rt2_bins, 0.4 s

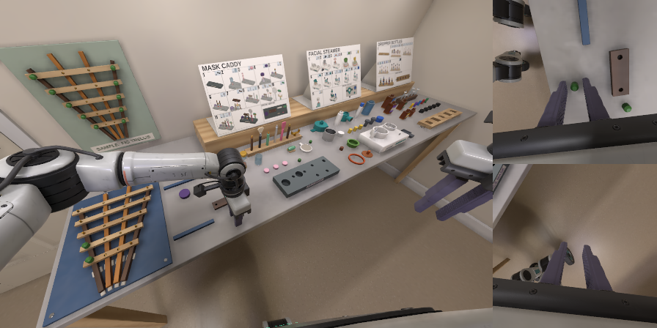R 290 -462 198, 1 0 -100, -62 -79 0, 30. L 422 -8 15, 0 0 -100, 94 34 0, 30. Base. Head -7 45. Camera 151 -10 543, 70 -9 -71, -13 -99 0

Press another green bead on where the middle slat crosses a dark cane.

0 128 128 128 128 128 128 195 128 128 128 128 128 128 255 128 128 128 128 128
